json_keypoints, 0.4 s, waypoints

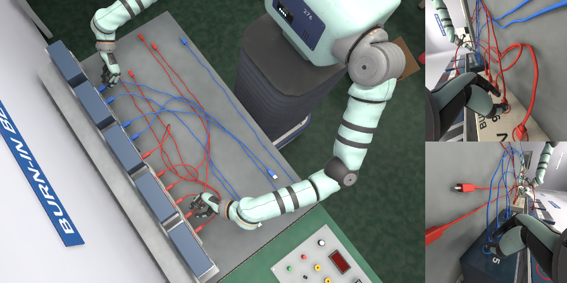R 623 -304 55, 73 7 -68, -12 99 -3, 6, tips 15 29 103, 12 57 105, 6 37 53. L 618 248 55, 77 -4 -63, 6 100 2, 9, tips 14 -24 104, 13 -54 105, 6 -37 54. Base. Camera 607 310 1094, -16 -20 -97, -81 58 1
{"right": {"points": [534.9, -312.0, 136.7, 624.3, -317.2, 55.8, 621.2, -291.2, 55.0], "thumb": [15.4, 28.6, 103.4], "index": [12.4, 57.4, 105.3], "middle": [5.8, 37.5, 52.6]}, "left": {"points": [525.4, 252.2, 130.2, 619.2, 262.3, 54.7, 617.5, 233.5, 54.3], "thumb": [14.1, -24.3, 103.6], "index": [13.3, -54.5, 105.0], "middle": [5.8, -37.0, 53.8]}, "base": [0.0, 0.0, 0.000]}

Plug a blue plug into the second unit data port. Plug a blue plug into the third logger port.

{"right": {"points": [455.4, -278.5, 170.5, 529.1, -318.6, 83.3, 530.0, -287.4, 75.6], "thumb": [13.4, 22.4, 104.4], "index": [12.5, 56.9, 105.3], "middle": [5.8, 36.5, 59.9]}, "left": {"points": [487.3, 248.4, 163.6, 565.6, 278.2, 76.2, 568.4, 245.9, 73.7], "thumb": [13.1, -21.3, 104.6], "index": [13.2, -57.6, 104.9], "middle": [4.8, -36.1, 61.7]}, "base": [-0.1, -0.4, 0.000]}
